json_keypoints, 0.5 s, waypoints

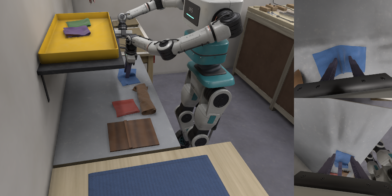R 463 -365 87, 7 57 -82, -100 2 -7, 61. L 474 -182 27, 14 -21 -97, -2 -98 21, 46. Base. Camera 657 1172 756, -19 -80 -56, -97 22 1
{"right": {"points": [455.0, -434.4, 184.6, 503.1, -366.2, 89.5, 422.8, -364.7, 84.0]}, "left": {"points": [457.7, -157.1, 142.8, 473.7, -214.8, 33.6, 474.8, -150.0, 19.7]}, "base": [0.0, 0.0, 0.000]}

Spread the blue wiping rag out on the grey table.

{"right": {"points": [455.1, -434.3, 184.8, 503.2, -366.1, 89.7, 422.8, -364.7, 84.1]}, "left": {"points": [457.8, -156.4, 140.7, 474.0, -209.1, 30.5, 475.0, -154.0, 18.7]}}
